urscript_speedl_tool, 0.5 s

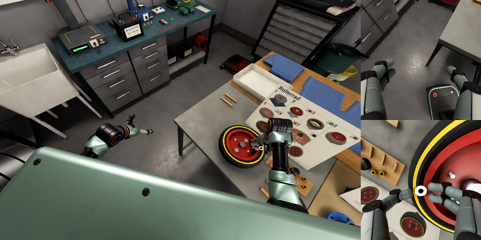R 443 706 242, 18 98 -6, -94 19 28, 27, tips 0 -23 130, 12 21 130, -12 21 130. L -211 646 342, 25 79 56, 92 0 -40, 107, tips 0 63 145, 12 -61 147, -12 -62 147. Base. Camera 797, 0 86 51, 100 0 0

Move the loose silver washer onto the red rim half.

speedl(in_tool([-0.001, 0.000, 0.001, 0.00, 0.00, 0.00]), a=5) # right
rq_move(227) # right
set_thumb([0.000, 0.013, 0.001]) # right
set_index([0.000, -0.016, 0.000]) # right
set_middle([0.000, -0.018, 0.001]) # right
speedl(in_tool([0.000, 0.000, 0.000, 0.00, 0.00, 0.00]), a=5) # left
rq_move(39) # left
set_thumb([0.000, 0.000, 0.000]) # left
set_index([0.000, 0.000, 0.000]) # left
set_middle([0.000, 0.000, 0.000]) # left
set_base([0.000, 0.000, 0.000])
